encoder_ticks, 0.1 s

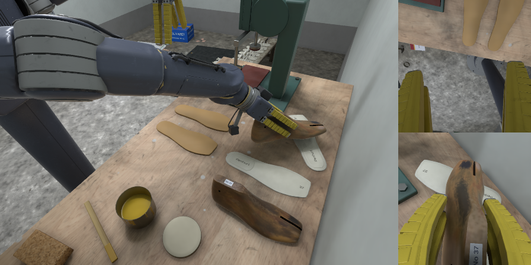R joints 94 1 -129 63 -141 42 -116, 867 29 85, 76 12 -64, 32 -92 21, 54. L joints 109 41 -96 113 -110 110 -151, 517 188 282, 0 0 -100, -12 -99 0, 110. Camera 711 -459 532, -15 69 -71, 99 14 -6
3121,2060,578,2762,445,2527,732,54,3292,2514,953,3336,800,3300,331,110

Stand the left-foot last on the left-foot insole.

3086,2033,585,2623,582,2415,586,45,3292,2514,953,3336,801,3299,331,110
